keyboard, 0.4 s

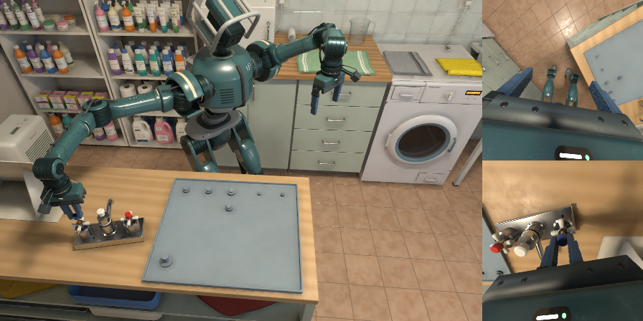R -554 839 669, 0 100 1, -99 0 -14, 19. L 282 645 991, 0 100 0, -75 0 -66, 110. Base. Camera 1837, -1 68 74, 100 2 0

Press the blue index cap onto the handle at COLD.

R> f15 w1 x12
